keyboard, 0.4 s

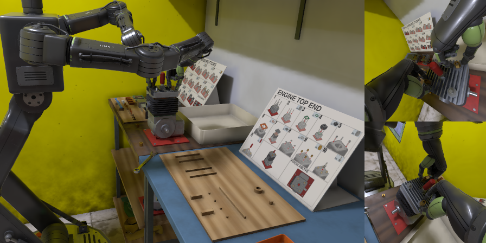R -22 319 1266, -9 100 0, -77 -7 63, 8, tips 15 30 124, 15 64 125, 7 43 74, -9 40 66, -21 39 59. L -115 322 1307, 8 100 4, -40 7 -92, 7, tips 15 -31 124, 15 -63 125, 6 -43 74, -10 -40 66, -22 -39 59. Base. Camera 559, 2 35 94, 100 -4 0

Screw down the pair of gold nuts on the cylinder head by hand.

R> d1 e5 x1 L> w1 e6
